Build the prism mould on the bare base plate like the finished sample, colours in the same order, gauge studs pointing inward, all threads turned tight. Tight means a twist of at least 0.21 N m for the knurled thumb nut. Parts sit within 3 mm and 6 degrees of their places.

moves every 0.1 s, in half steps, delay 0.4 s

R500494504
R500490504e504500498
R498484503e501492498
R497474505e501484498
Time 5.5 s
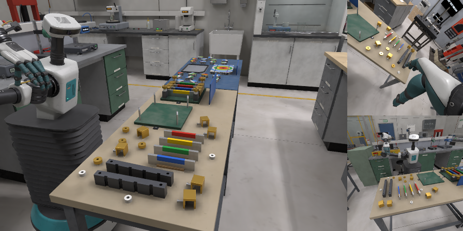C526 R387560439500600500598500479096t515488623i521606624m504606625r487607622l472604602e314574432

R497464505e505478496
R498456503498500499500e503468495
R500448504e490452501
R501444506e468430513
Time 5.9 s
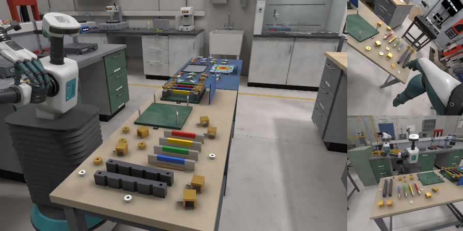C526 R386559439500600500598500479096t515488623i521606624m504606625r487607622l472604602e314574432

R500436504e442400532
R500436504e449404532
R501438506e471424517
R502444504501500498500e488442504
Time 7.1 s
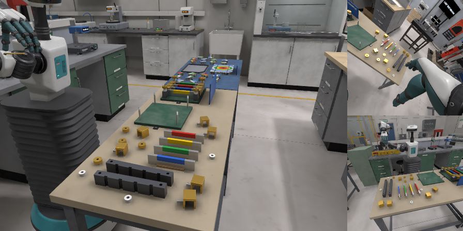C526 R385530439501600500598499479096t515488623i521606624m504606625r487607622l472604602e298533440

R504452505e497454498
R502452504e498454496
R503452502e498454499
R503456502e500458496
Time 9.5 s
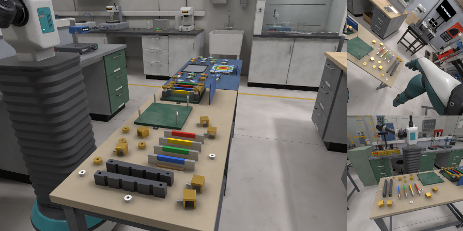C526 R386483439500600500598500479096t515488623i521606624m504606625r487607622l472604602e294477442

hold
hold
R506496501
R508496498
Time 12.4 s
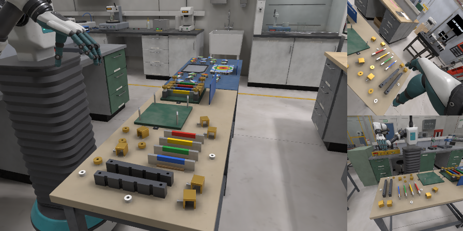C526 R435541422505600499600495502096t515488623i521606624m504606625r487607622l472604602e347541437

R513532520501498503500
R509522515501498503500
R503512511
R500502507
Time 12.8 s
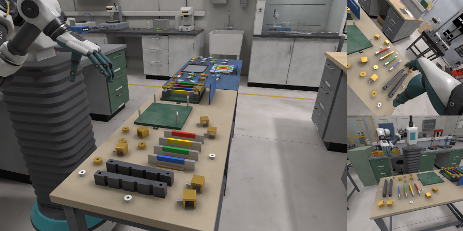C526 R441553427502600500600498504096t515488623i521606624m504606625r487607622l472604602e355551445

hold
hold
hold
hold
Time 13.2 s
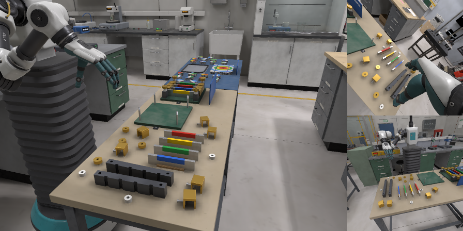C526 R443558429500600500600500505096t515488623i521606624m504606625r487607622l472604602e357555449

hold
R497494505
R497492505
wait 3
Rt500512501m500488500r500493501l500491505
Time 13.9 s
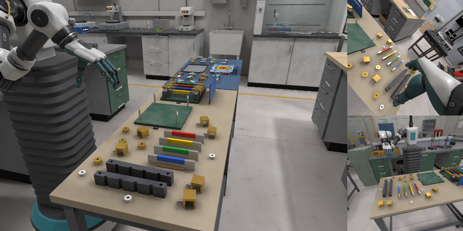C526 R443558430500600500600500505096t515488623i521606624m504606625r487607622l472604602e358555449

Rt499518502m500483501r499483503l498488506
Rt499531502m500483500r499483503l496485506
Rt500530500m500489500r500483501l497485505
Rr501488500l499487503
Rr501492499l501489502
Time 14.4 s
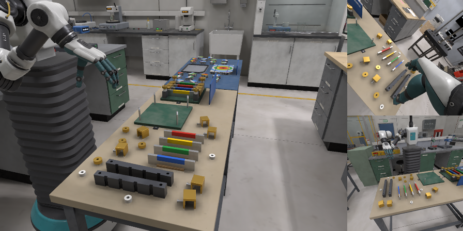C526 R443557430500600500600500505092t515495624i521606624m504599625r487602622l472599605e357555449

Rr500494498
Rr500496498l501495500
Rr500497498
Rl501497499
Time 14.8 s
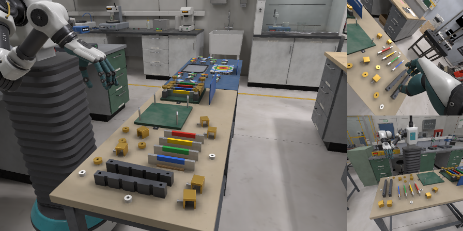C526 R443557430500600500600500505053t515527625i521606624m504585626r487582624l468581611e357555449

Rl501496499
Rl502496499
Rl502495499
Rl502495499 B503503503
B510511510
B520522521
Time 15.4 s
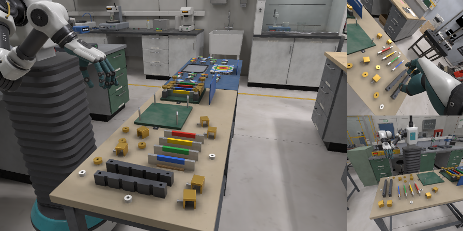C526 R443557430500600500600500505051t515529625i521606624m504585626r488576621l470571611e357555449

B530533531
B537541538
B540545542
B538544541
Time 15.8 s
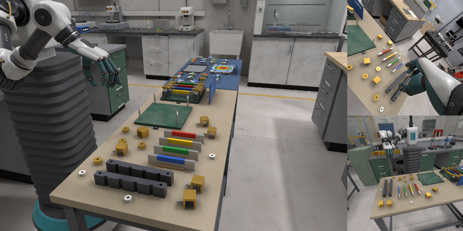C526 R446557433500600500600499507051t515529625i521606624m504585626r488576621l473566610e361555450

B535539537
B527530529
B517519519
B507508508
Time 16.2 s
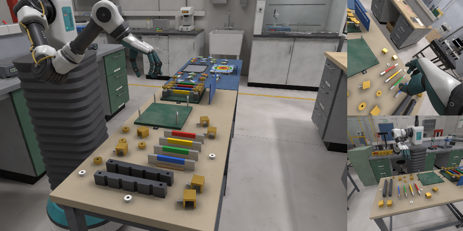C526 R480558462500600500598500518051t515529625i521606624m504585626r488576621l473566609e389555467

hold
hold
hold
hold
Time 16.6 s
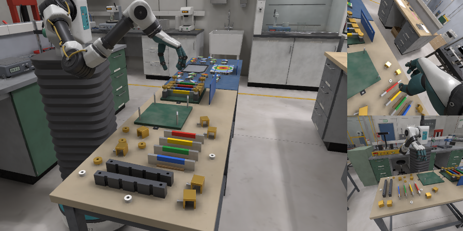C526 R498557482499600499597501525051t515529625i521606624m504585626r488576621l473566609e408554480

hold
hold
R498496503
hold
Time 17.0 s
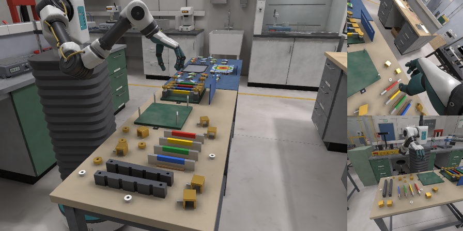C526 R496558479500600500597500525051t515529625i521606624m504585626r488576621l473566609e409555481

hold
R497498501
R496502495500506500500
R492510483503512499500
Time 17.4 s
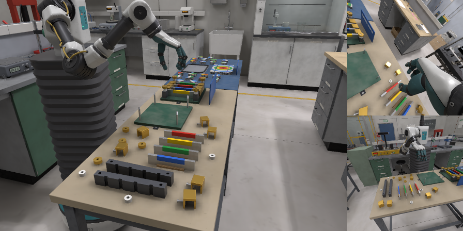C526 R498557481500600500597500525051t515529625i521606624m504585626r488576621l473566609e410555482

R484524462506522499500
R476536440510532499500
R470550420513542498500
R465556408514548497500
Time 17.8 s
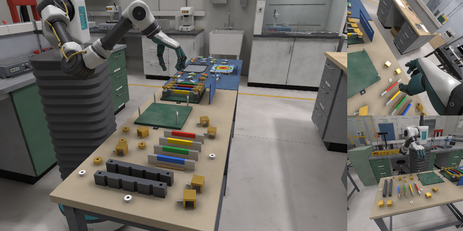C526 R497558480500600500597500523051t515529625i521606624m504585626r488576621l473566609e410555482

R464562402512554496500
R463560404513554494500
R464562407511554493500
R465562405510554492500
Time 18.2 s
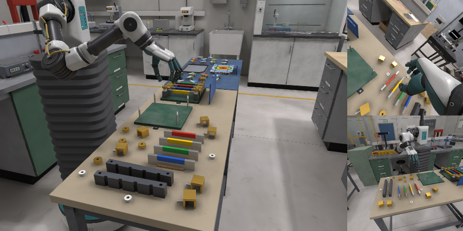C526 R492567466501600508600499499051t515529625i521606624m504585626r488576621l473566609e397552472

R465564405511554490500
R463564404511554490500
R461564403509554489500
R462564406507554488500
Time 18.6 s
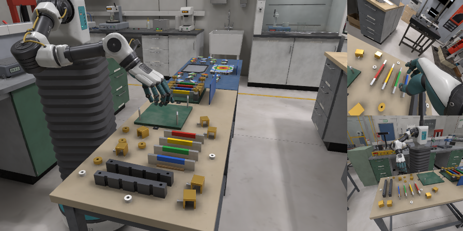C526 R485580447510598514592497461051t515529625i521606624m504585626r488576621l473566609e379541461

R461564407507554485500
R463564409504554486500
R467562413503550488500
R470562423503548488500
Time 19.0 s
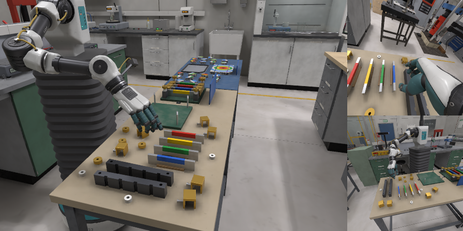C526 R478594426522596516571495430051t515529625i521606624m504585626r488576621l473566609e372539460

R477556439502540489500
R483546459500528493500
R490532478500516496500
R497518493499508497500
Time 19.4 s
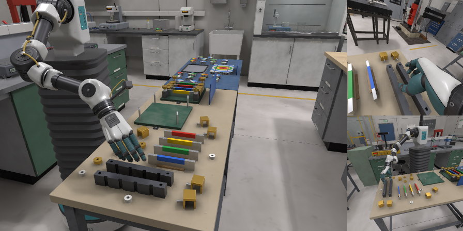C526 R471607407536593508541493409051t515529625i521606624m504585626r488576621l473566609e373550465

hold
R500498504
hold
R498496503
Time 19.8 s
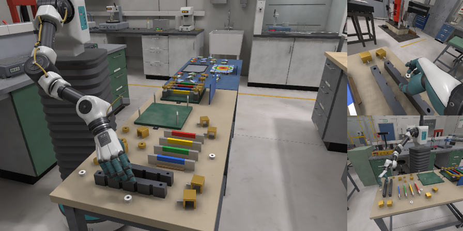C526 R468616398541591503524492403051t515529625i521606624m504585626r488576621l473566609e379558471

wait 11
R499502502
R500508504
R500522504
R499532506
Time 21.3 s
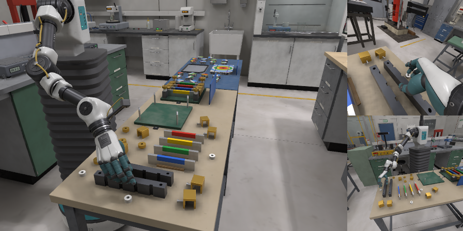C526 R468617398542591502523491403051t515529625i521606624m504585626r488576621l473566609e380559472

R499536506
R501530506
R500522504
R500512504
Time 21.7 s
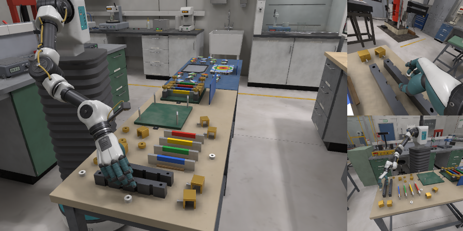C526 R468621398542591502523492403051t515529625i521606624m504585626r488576621l473566609e382560474

hold
hold
hold
Rt502520496m500488500r499491501l502487497
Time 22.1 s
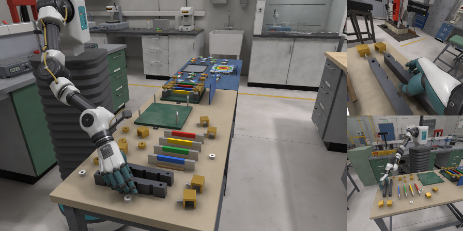C526 R468627399542591502523492403051t515529625i521606624m504585626r488576621l473566609e387563477

Rt504530490i501488503m499492503r499485496
Rt504528489i502483504m500484496r500485496l503487496
Rt498496501i503483503m500485495r501486494l504489495
Rt501515494i502483502m501485495r502486494l505489495
Rt501523489i500483500m501485494r502486494l505489494
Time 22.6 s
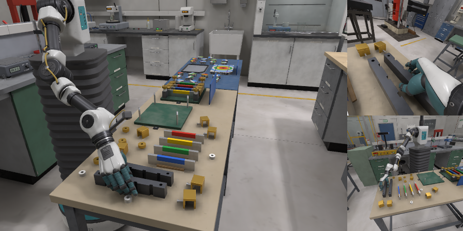C526 R468628398542591502523491403046t515533624i521606624m504582626r487574622l473562609e388563478

Rt499525489i499483499m501485494r502487493l505490493
Rt496525489i499483499r502487493l505490493
Rt493526488i500483498m501486494r502487493l504492495
Rt491527487i500483497m501486493r502487492l503495497
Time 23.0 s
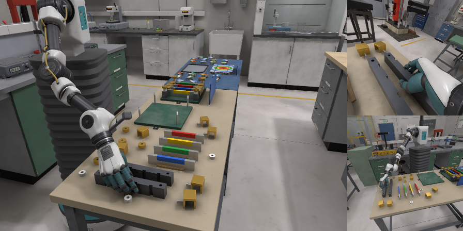C526 R468628398542591502524491403024t519538624i524585629m503570625r487559618l475550605e388563478

R499494506l504497498
hold
Rt495528487l503497498
Rt492529487l502495497
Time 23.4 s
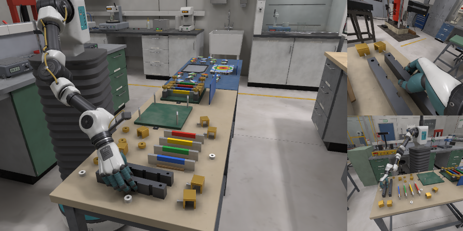C526 R468628398542591502524491403018t521537625i523574629m504566623r488555616l477543602e388563477

Rt489530486l501495497
R499492506m501490495l500495497
R499490506i500486497l500495497
R499488506l500495497
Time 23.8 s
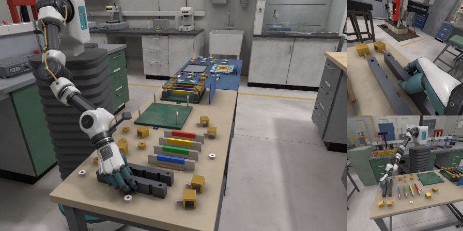C526 R468628398542591502523491403018t522535625i523573628m504564622r489554615l479543601e388563478

R500486504
R500482504
R501480506
R500478504
R500474504
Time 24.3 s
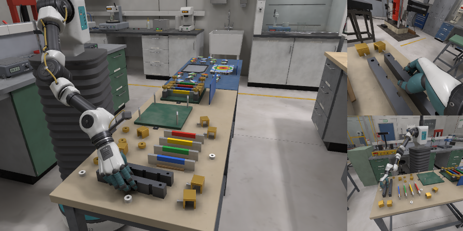C526 R468628398541591502523492403019t522534625i523572628m504564622r489553615l479543601e387563477

R498468503
R498462503
R496452502
R493432503
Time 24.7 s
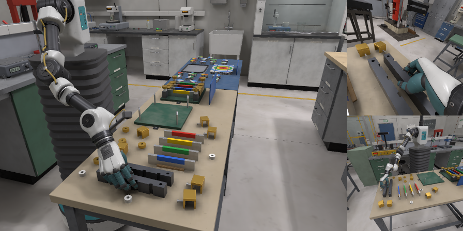C526 R468627399541591502523492403019t521533625i523571628m504563621r489552614l479542601e386563477

R493418503
R495412504
R495418504
R498420503
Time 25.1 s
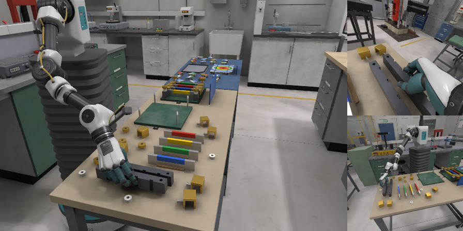C526 R469622398542591502523492403019t520532625i523570628m504562621r489552614l479542601e383562475

R497434505
R497450505
R495468504
hold
